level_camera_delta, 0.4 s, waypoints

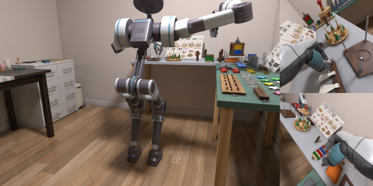R 695 -27 1922, 0 100 0, -10 0 99, 24, tips 21 36 153, 34 80 154, 9 80 154. L 217 161 2371, 1 100 -1, -96 1 27, 0, tips 21 -44 153, 24 -72 154, 8 -54 84. Base. Camera 1032, -1 26 97, 100 2 0

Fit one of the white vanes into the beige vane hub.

R500500500500500500501t500500500i500501500m500501500 L500497500500500500501t501490497i501509497m500500495 B500500500
